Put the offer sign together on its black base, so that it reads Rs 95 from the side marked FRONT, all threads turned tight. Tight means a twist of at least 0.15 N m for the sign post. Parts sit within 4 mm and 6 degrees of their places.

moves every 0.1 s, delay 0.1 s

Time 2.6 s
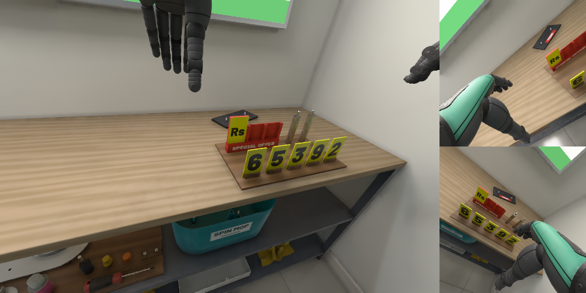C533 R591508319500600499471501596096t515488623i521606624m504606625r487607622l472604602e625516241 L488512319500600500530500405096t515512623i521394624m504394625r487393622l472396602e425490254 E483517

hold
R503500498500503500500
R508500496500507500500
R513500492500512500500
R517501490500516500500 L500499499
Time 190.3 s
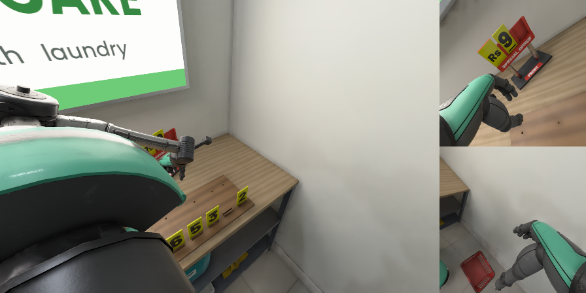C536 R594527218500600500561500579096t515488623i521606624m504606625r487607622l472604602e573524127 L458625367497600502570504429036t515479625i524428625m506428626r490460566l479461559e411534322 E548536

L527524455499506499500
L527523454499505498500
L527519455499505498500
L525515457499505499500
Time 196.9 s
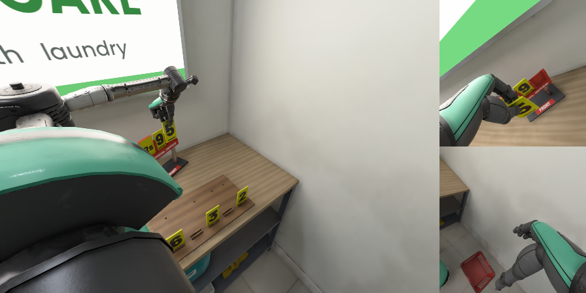C536 R594527218500600500561500579096t515488623i521606624m504606625r487607622l472604602e573524127 L442582413498600502581503442000t515462624i524447626m506447625r491460558l479460552e415534326 E548536

L480489550502494501500
L480492550501495501500
L482496545501496501500
L484501538502496502500e543502522
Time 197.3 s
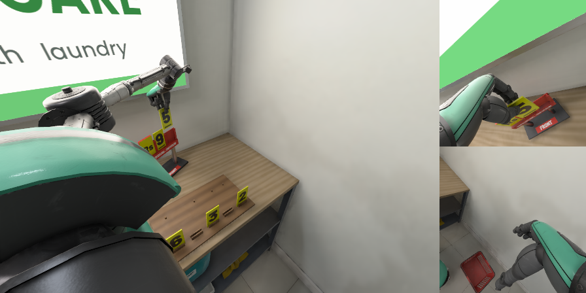C536 R594527218500600500561500579096t515488623i521606624m504606625r487607622l472604602e573524127 L434579433498600502585503448000t515462624i524447626m506447625r491460558l479460552e431539337 E548536

L490508524502497502500
L495514512
L498519504
L498517502
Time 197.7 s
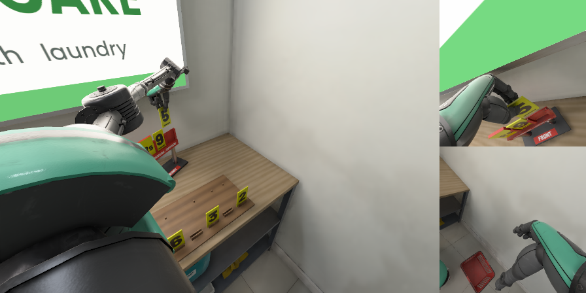C536 R594527218500600500561500579096t515488623i521606624m504606625r487607622l472604602e573524126 L431584439496600503587504450000t515462624i524447626m506447625r491460558l479460552e440540341 E548536

L500510501
hold
hold
hold
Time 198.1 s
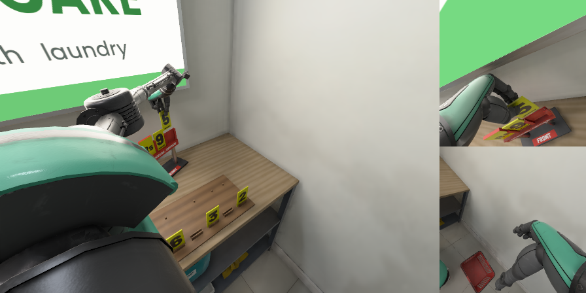C536 R594527218500600500561500579096t515488623i521606624m504606625r487607622l472604602e573524126 L431587440496600503587505450000t515462624i524447626m506447625r491460558l479460552e440541341 E548536

L501502500500500499500
L502504501499500498500
L502506501498500497500
L502506501
L501504500
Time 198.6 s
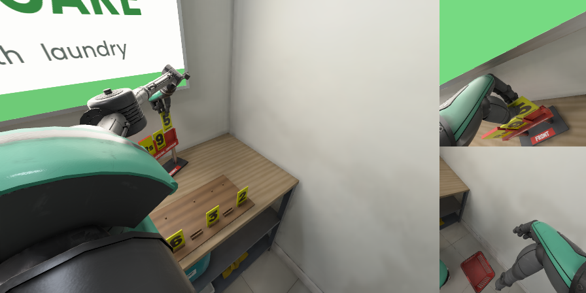C536 R594527218500600500561500579096t515488623i521606624m504606625r487607622l472604602e573524127 L431589440499600502587502450000t515462624i524447626m506447625r491460558l479460552e442542342 E548536

hold
hold
hold
L500502500501501501500
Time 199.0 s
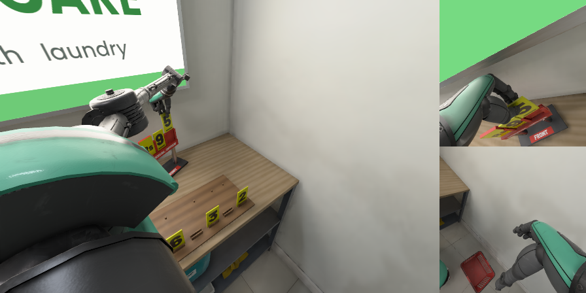C536 R594527218500600500561500579096t515488623i521606624m504606625r487607622l472604602e573524127 L432589440499600502587502450000t515462624i524447626m506447625r491460558l479460552e442542342 E548536

L500505499502502502500
L500507499
L499506499
L500506500
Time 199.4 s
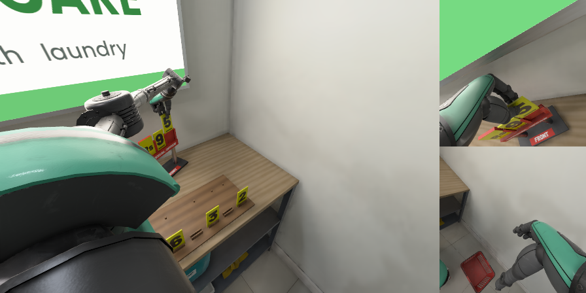C536 R594527218500600500561500579096t515488623i521606624m504606625r487607622l472604602e573524127 L432592440497600503586504449000t515462624i524447626m506447625r491460558l479460552e440543341 E548536

L500506500
hold
hold
hold
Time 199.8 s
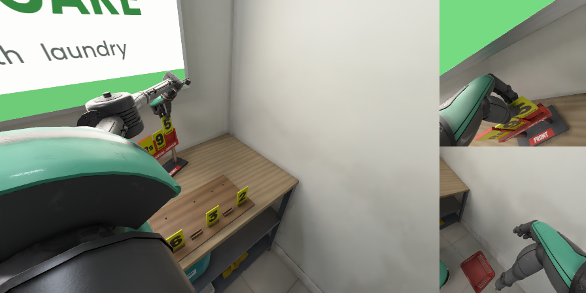C536 R594527218500600500561500579096t515488623i521606624m504606625r487607622l472604602e573524127 L431594440497600503586504449000t515462624i524447626m506447625r491460558l479460552e440543341 E548536

L501505500
L501511500
L501516500
L501517500500499500500
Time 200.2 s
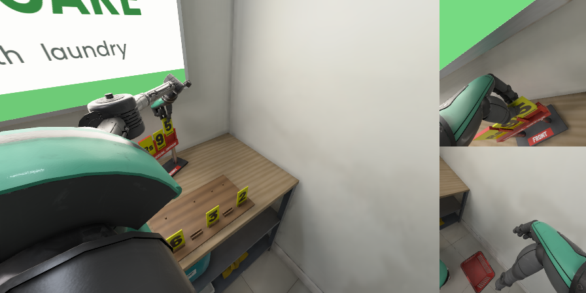C536 R594527218500600500561500579096t515488623i521606624m504606625r487607622l472604602e573524127 L432597440497600503586504449000t515462624i524447626m506447625r491460558l479460552e441545341 E548536

L500517500
L500516500
L500514499
L501511499
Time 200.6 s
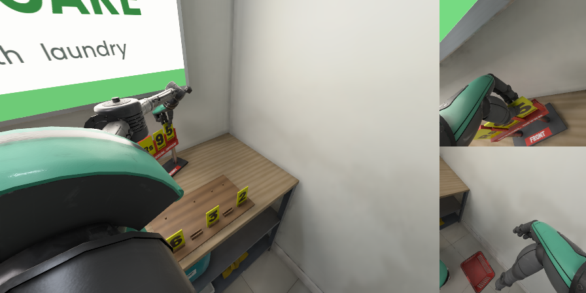C536 R594527218500600500561500579096t515488623i521606624m504606625r487607622l472604602e573524126 L432604440497600503586504449000t515462624i524447626m506447625r491460558l479460552e442547341 E548536

L500509500
L500507500
L500504500
hold
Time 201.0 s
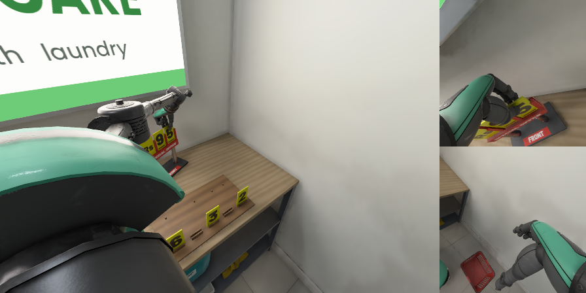C536 R594527218500600500561500579096t515488623i521606624m504606625r487607622l472604602e573524127 L432607440497600503586504449000t515462624i524447626m506447625r491460558l479460552e443548341 E548536

hold
Lt501494498i499503499m500503498
Lt499500500i500501500m500501500
Lt500501500i500499500m500499500
Lt500502500i500498500m500498500
Lt500502500i500497500m500497500
Lt500502500i500497500m500497500
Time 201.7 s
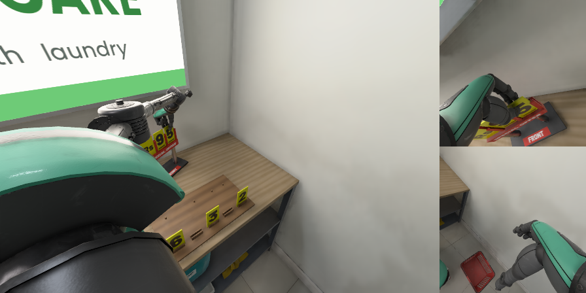C536 R594527218500600500561500579096t515488623i521606624m504606625r487607622l472604602e573524127 L432607440497600503586504449004t515464624i524445626m506445625r491460558l479460552e443548341 E548536

Lt500508500i500491500m500491500r500500503l500500503
Lt500512500i500487500m500487500l500501503
Lt500509500r500501503l500501503
Lr499499504l500500504
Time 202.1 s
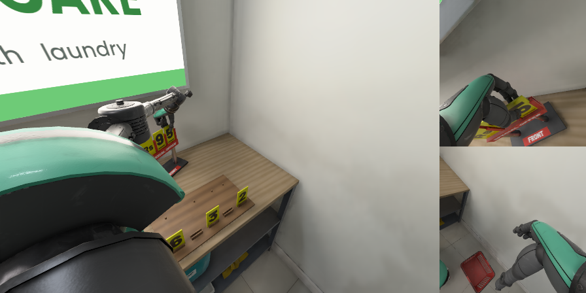C536 R594527218500600500561500579096t515488623i521606624m504606625r487607622l472604602e573524127 L432607440497600503586504449024t515473625i524434626m506434625r491461560l479461555e443548341 E548536

Lr499499504
Ll500499503
Lr500500502
Lr500500502
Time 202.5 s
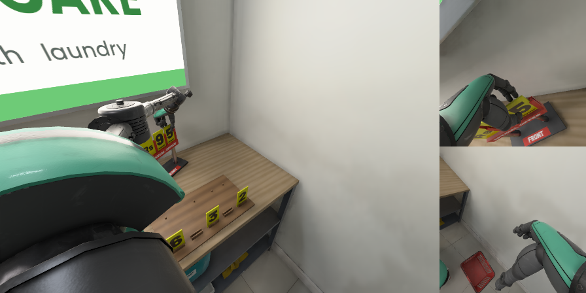C536 R594527218500600500561500579096t515488623i521606624m504606625r487607622l472604602e573524127 L432607440497600503586504449030t515476624i524431626m506431626r490460566l478460559e443548341 E548536

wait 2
L500493500t500505500i500495500m500495500
L500485500t500510500i500490500m500490500
L500473500
L501464498
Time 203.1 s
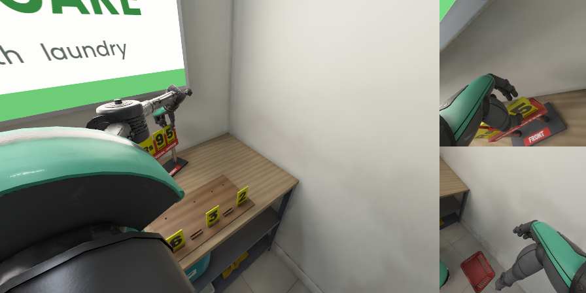C536 R594527218500600500561500579096t515488623i521606624m504606625r487607622l472604602e573524126 L432604440497600503586504449043t515482625i524424626m506424626r490460566l478460559e442546341 E548536

L502464491
L503470482
L505480471
L507489463500500500500
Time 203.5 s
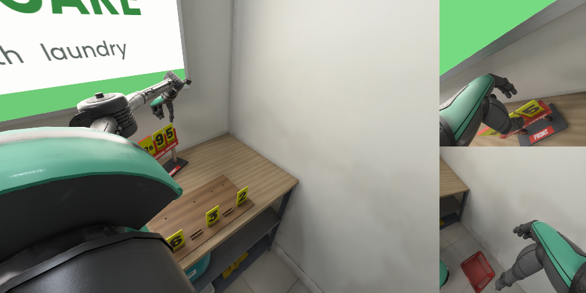C536 R594527218500600499561501579096t515488623i521606624m504606625r487607622l472604602e573524126 L433591436497600504586504449050t515485624i524421626m506421626r490460566l478460559e434542339 E548536

L507496457
L508498456
L508500456
L508501459e477489481
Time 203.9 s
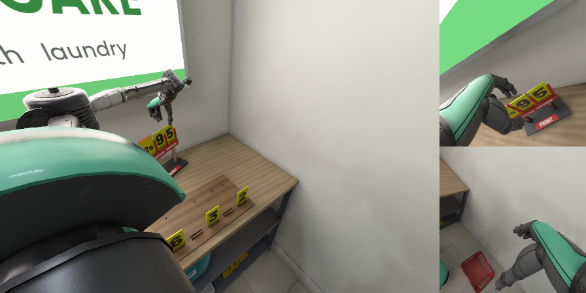C536 R594527218500600499561501579096t515488623i521606624m504606625r487607622l472604602e573524127 L437588418497600505586505449050t515485624i524421626m506421626r490460566l478460559e416535327 E548536

L506501468e483494484
L504500479499500499500
L502501490
L501501497
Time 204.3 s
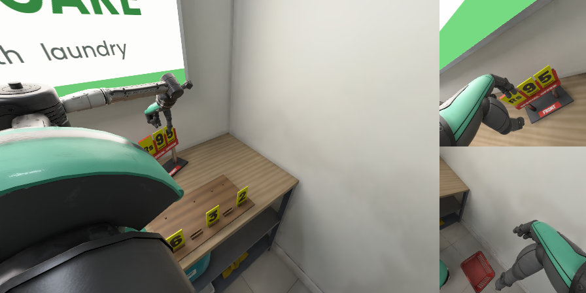C536 R594527218500600500561500579096t515488623i521606624m504606625r487607622l472604602e573524127 L439588406497600504586505449050t515485624i524421626m506421626r490460566l478460559e411533323 E548536

hold
hold
hold
hold
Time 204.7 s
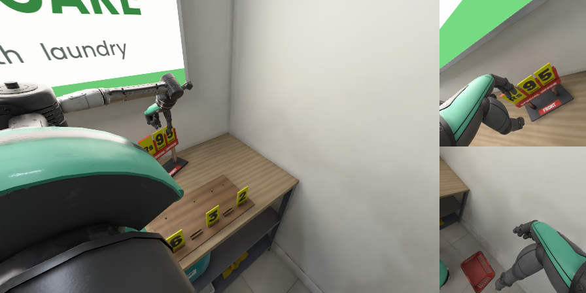C536 R594527218500600500561500579096t515488623i521606624m504606625r487607622l472604602e573524127 L439589405497600503586504449050t515485624i524421626m506421626r490460566l478460559e411533322 E548536

hold
hold
hold
hold
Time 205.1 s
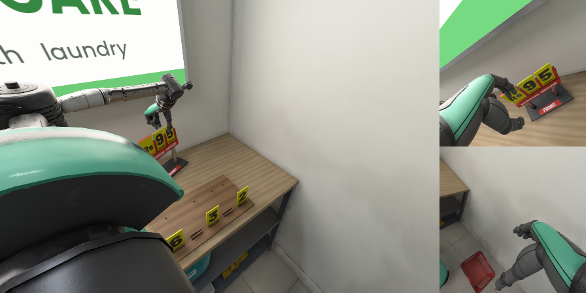C536 R594527218500600500561500579096t515488623i521606624m504606625r487607622l472604602e573524127 L439589405497600503586504449050t515485624i524421626m506421626r490460566l478460559e411533323 E548536

hold
hold
hold
hold
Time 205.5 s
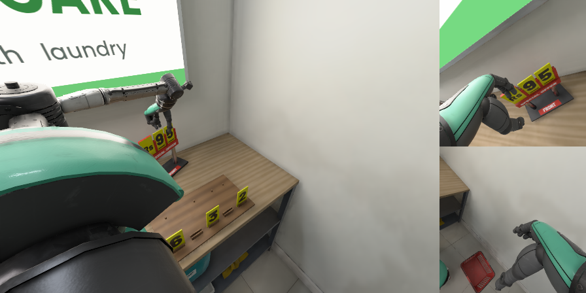C536 R594527218500600500561500579096t515488623i521606624m504606625r487607622l472604602e573524127 L439589405497600503586504449050t515485624i524421626m506421626r490460566l478460559e411533323 E548536

done
